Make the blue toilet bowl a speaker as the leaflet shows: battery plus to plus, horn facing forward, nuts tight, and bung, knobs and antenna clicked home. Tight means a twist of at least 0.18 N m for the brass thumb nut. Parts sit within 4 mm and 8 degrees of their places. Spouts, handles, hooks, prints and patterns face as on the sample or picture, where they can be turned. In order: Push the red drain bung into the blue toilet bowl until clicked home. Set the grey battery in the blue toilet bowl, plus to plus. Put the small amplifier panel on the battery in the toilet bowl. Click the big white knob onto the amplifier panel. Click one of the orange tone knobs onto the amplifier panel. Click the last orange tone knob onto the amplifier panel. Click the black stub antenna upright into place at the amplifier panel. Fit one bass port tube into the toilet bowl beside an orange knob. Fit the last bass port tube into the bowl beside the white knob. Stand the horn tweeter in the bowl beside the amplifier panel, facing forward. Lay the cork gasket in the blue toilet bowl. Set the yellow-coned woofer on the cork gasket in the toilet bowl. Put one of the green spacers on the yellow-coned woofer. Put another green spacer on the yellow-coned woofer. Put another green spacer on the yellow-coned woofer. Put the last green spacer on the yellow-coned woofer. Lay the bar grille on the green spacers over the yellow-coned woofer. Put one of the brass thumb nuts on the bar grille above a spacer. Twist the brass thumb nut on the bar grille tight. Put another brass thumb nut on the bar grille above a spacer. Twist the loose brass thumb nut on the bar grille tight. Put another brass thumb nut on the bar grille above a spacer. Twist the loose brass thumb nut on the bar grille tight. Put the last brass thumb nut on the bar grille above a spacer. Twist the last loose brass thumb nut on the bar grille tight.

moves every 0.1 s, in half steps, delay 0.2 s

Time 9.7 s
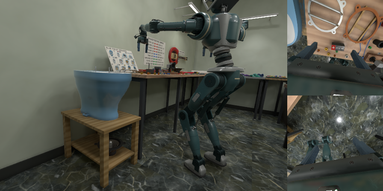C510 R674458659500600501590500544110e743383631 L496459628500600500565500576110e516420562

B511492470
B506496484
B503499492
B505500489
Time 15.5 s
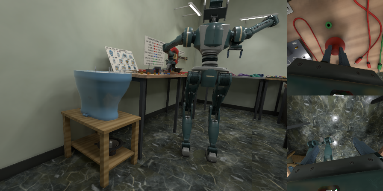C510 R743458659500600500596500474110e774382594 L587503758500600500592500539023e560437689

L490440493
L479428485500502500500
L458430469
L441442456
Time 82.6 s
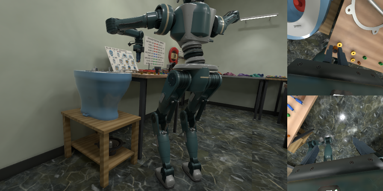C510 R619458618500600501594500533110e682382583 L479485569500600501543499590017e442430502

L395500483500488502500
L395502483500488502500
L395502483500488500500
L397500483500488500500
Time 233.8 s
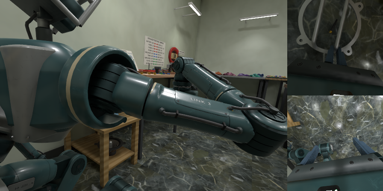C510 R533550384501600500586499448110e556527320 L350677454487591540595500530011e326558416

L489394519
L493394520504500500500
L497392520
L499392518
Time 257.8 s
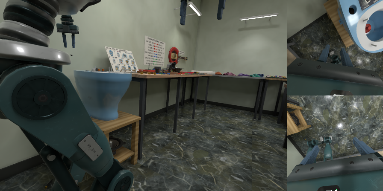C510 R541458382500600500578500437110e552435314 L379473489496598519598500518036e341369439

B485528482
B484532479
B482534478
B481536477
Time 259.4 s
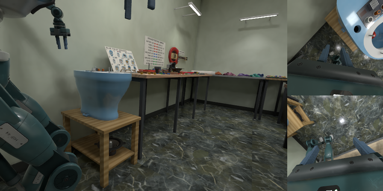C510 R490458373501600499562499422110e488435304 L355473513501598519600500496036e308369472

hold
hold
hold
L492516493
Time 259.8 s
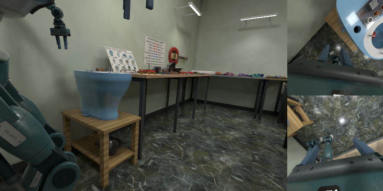C510 R490458373500600500562499422110e488435304 L356473513501598519600500496036e308369472

L483536485498500500500
L474562476496498500500
L466582470496498500500
L462596465496498500500
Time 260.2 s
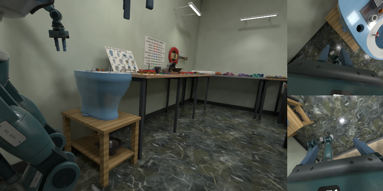C510 R490458373500600500562499422110e488435304 L351483509501598517600500496036e309371474

L464600464496498500500
L468602466496498500500
L474604470496500502500
L482606475496500502500
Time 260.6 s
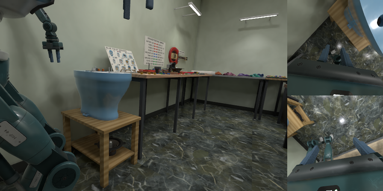C510 R490458373500600500562499422110e488435304 L344505502501599514600500498036e307384484

L487604477496498500500
L493588484496498500500
L497574488
L499576488498498502500
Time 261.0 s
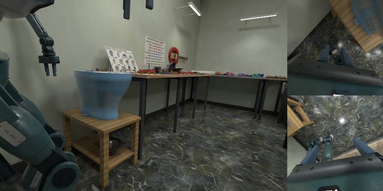C510 R490458373500600500562499422110e488435304 L342524498501599511600500499036e304404491

L501586484496498500500
L501598480496500500500
L500606476496498500500
L498608474496498500500
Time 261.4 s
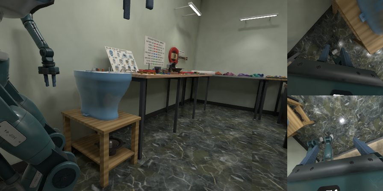C510 R490458373500600500562499422110e488435304 L341542495500600508600500499036e304423493

L496608470496498500500
L498608468496498500500
L496608468496498502500
L496606466496498500500
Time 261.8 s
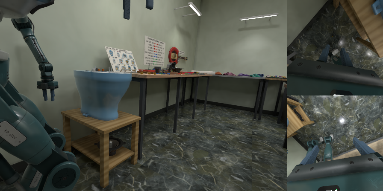C510 R490458373500600500562499422110e488435304 L341566488500600505600500501036e307445490

L494604464496498500500
L494602464496500500500
L494594466496500500500
L496572476496498500500
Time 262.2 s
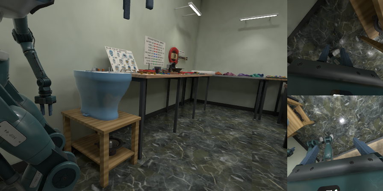C510 R490458373500600500562499422110e488435304 L340589481500600501600500502036e313465482

L497550484
L500524494
L500508498
hold
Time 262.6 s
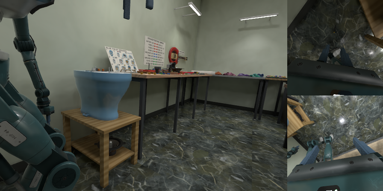C510 R490458373500600500562499422110e488435304 L339601477500600499600500503036e318474476

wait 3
R500502500
R500506500e500506500 L500506500e506504506
R500514500e500514500 L500514500e506512506
R500520500e500522500 L500520500e502520502
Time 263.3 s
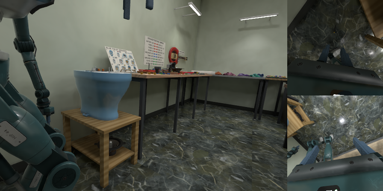C510 R490459373500600500562499422110e488436304 L339602477500600500600500503036e319475476

R500526500e500528500 L500526500e498526500
R500534500e500534500 L500534500e498534500
R500540500e500540500 L500540500e500540500
R500546500e498542498 L500546500e504544498
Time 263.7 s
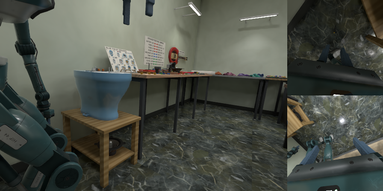C510 R490465373500600500562499422110e488441304 L339608477500600500600500503036e319481477

R500552500e498542496 L502552500e510550495
R500546500e498540498 L502546500e506546496
R500538500e500540500 L500540500e500540500
R500538500e500540500 L498540502e498540500
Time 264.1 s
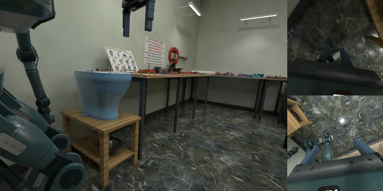C510 R490475373500600499562499422110e488450304 L339618477500600500600500503036e321491476

R500542500e500542500 L498542500e500542500
R500542500e500542500 L498542500e500542500
R500538500e500540502 L500538500e498538502
R500540500e500540500 L500538500e498540502
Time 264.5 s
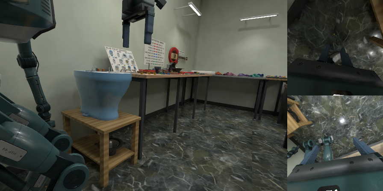C510 R490484373500600500562499422110e488459304 L339627477500600500600500503036e321500476

R500544500e500542500 L500542500e500542500
R500542500e500542500 L500542500e500542500
R500538500e500542502 L500540500e498540500
R500540500e500542500 L500542500e500542500
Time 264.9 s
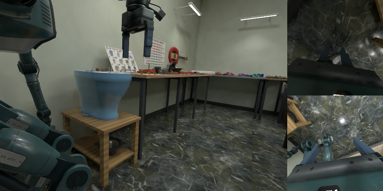C510 R490493373500600499562499422110e488468304 L339636477500600500600500503036e320508476

R500542500e500542500 L500542500e500542500
R500540500e500540500 L502540500e500540502
R500542500e500542500 L498542500e500542500
R500542500e500542500 L500542500e500542500
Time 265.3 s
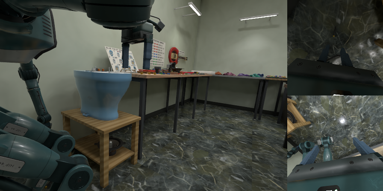C510 R490502373500600500562499422110e488477304 L339645477500600500600500503036e320517476

R500540500e500542500 L500540500e498540500
R500542500e500542500 L500542502e500542500
R500542500e500542500 L498542500e500542500
R500540500e500540500 L502540500e500540500
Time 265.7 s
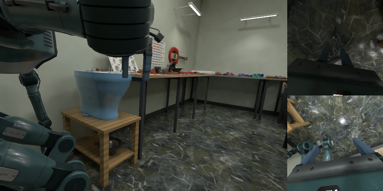C510 R490511373500600500562499422110e488486304 L339654477500600500600500503036e320527476

R500542500e500540500 L500540500e500540500
R500542500e500542500 L500540500e500540500
R500542500e500540500 L500542500e500542500
R500542500e500540500 L500542500e500542500
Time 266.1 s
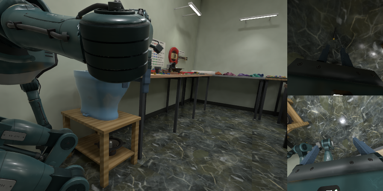C510 R490521373500600500562499422110e488495304 L339664477500600500600500503036e321535476

R500542500e500542500 L500542500e500542500
R500540500e500542502 L500540500e500540500
R500540500e500540502 L500540500e500540500
R500538500e500540500 L500538500e498538502
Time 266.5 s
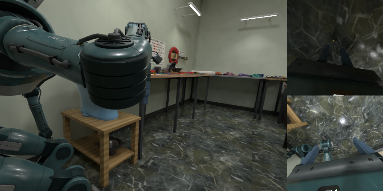C510 R490529373500600500562499422110e488504304 L339672477500600500600500503036e321544476

R500540500e500540500 L500540500e500542500
R500540500e500540500 L500542500e500542500
R500542500e500542500 L500544498e500544500
R500544500e500544500 L500544500e500544500
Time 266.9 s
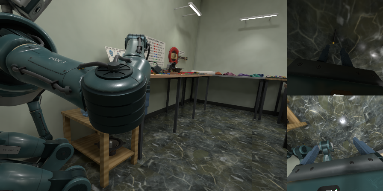C510 R490538373500600500562499422110e488513304 L339681477500600500600500503036e320553476

R500542500e500544502 L500540502e498540500
R500536500e502540502 L500536500e496536502
R500530500e504538504 L500528500e492532505
R500522500e502530504 L500522500e492524505
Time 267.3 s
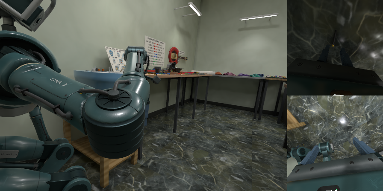C510 R490547373500600500562499422110e488522304 L339689477500600500600500503036e320562476

R500514500e502518502 L500516500e498516502
R500508500 L500508500e502508500
Le502502498
hold
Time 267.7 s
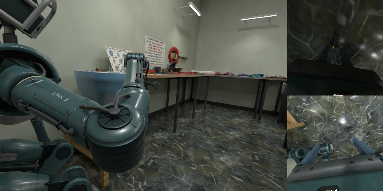C510 R490550373500600500562499422110e488527304 L339693477500600500600500503036e319566477

hold
L500504500500500500497
L498514500
L496528498500498500500
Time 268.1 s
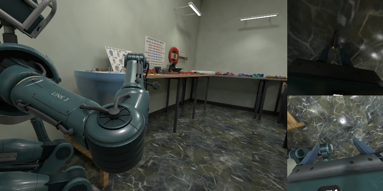C510 R490550373500600500562499422110e488527304 L339693477500600500600500503033e319566477

L496540498500496500500
L494544498
L498542498
L498536500
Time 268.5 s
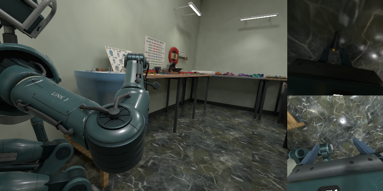C510 R490550373500600500562499422110e488527304 L338700477500600500600500505033e326572473

L502528502e545526483
L502522504e528522478
L504518502e512522469
L500516500e502520464
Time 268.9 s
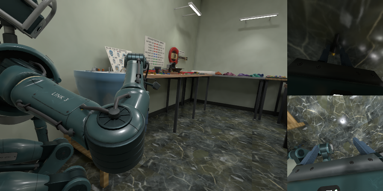C510 R490550373500600499562499422110e488527304 L338707477500600500600500505033e335577469

Le500512476
hold
hold
hold
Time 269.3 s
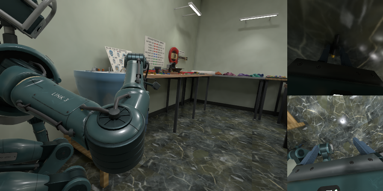C510 R490550373500600500562499422110e488527304 L338709477500600500600500505033e335580464

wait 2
L502502498
hold
L500500498
hold
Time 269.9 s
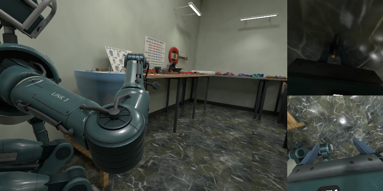C510 R490550373500600500562499422110e488527304 L338709477500600500600500505033e335580464

hold
hold
L502504500
L502508502
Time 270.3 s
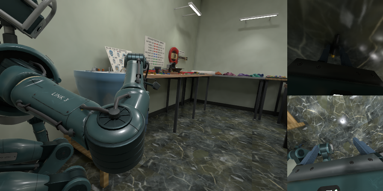C510 R490550373500600500562499422110e488527304 L338709477500600500600500505033e335580464

L500512500
L498510502
L500508502
L498506500e540516471
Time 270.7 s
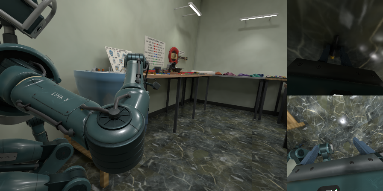C510 R490550373500600499562499422110e488527304 L338711477500600500600500505033e338583458

L498504496
L500500498e485496509
Le473494516
hold
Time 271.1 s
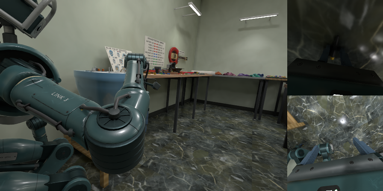C510 R490550373500600500562499422110e488527304 L338711477500600500600500505033e342585455

L500500498
hold
hold
L500498496
L500498496498500500468
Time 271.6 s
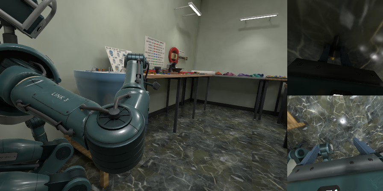C510 R490550373500600500562499422110e488527304 L338711477500600500600500505033e340584456

L498498500
hold
hold
hold
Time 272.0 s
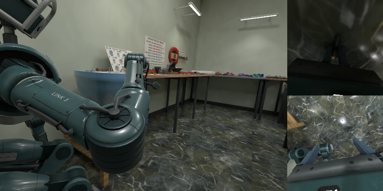C510 R490550373500600500562499422110e488527304 L338711477500600500600500505012e339584457

hold
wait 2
L509490509502500500500
L506480506
L496478498
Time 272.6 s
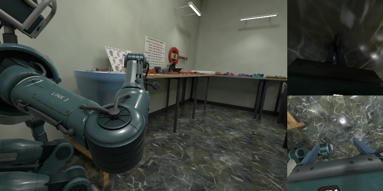C510 R490550373500600500562499422110e488527304 L339710478500600500600500505010e338582460

L494480494
L495480492498498500500e490476537
L494478494
L498476498
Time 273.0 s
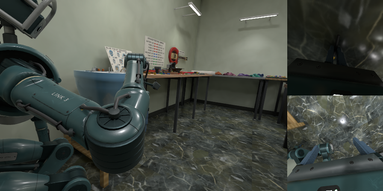C510 R490550373500600499562499422110e488527304 L338706477500600500600500504010e335577470

L500476504
L502482504
L502490504
hold
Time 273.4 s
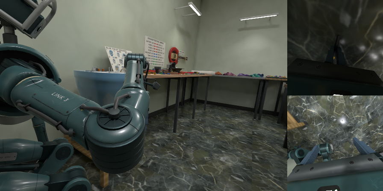C510 R490550373500600500562499422110e488527304 L338701477500600499600500505010e327573473

hold
hold
R500498500 L500498498
R500494500 L500494498
R500488500e500486500 L498488500e498488496
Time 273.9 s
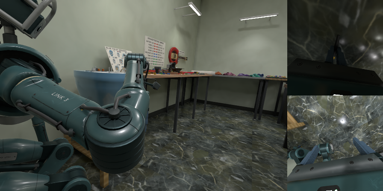C510 R490550373500600499562499422110e488527304 L338701477500600499600500505010e327572473

R500480500e498476498 L500480502502500500500e502480496
R500474500e498470498 L500474500e504472496
R500468500e500468500 L500468500e502468498
R500460500e500462500 L500460500e500460500
